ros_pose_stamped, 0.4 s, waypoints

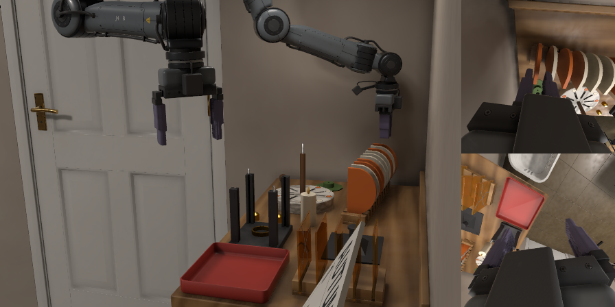R 160 -350 1120, 0 0 -100, -78 -62 0, 94. L 474 418 982, 0 0 -100, -14 -99 0, 20. Base. Camera 542 -1247 1310, -31 92 -23, 95 31 -3
right_pose: {position: {x: 0.1600, y: -0.3504, z: 1.1197}, orientation: {x: -0.900, y: 0.435, z: -0.002, w: 0.001}}
right_gripper: {position: 0.0940}
left_pose: {position: {x: 0.4742, y: 0.4179, z: 0.9817}, orientation: {x: 0.998, y: -0.071, z: 0.000, w: 0.001}}
left_gripper: {position: 0.0204}
base: {forward: 0.0000, left: 0.0000, turn_left: 0.000}

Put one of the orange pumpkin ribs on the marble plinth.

right_pose: {position: {x: 0.1601, y: -0.3503, z: 1.1196}, orientation: {x: -0.900, y: 0.435, z: -0.001, w: -0.001}}
left_pose: {position: {x: 0.4740, y: 0.4175, z: 0.9200}, orientation: {x: 0.998, y: -0.070, z: 0.000, w: 0.001}}
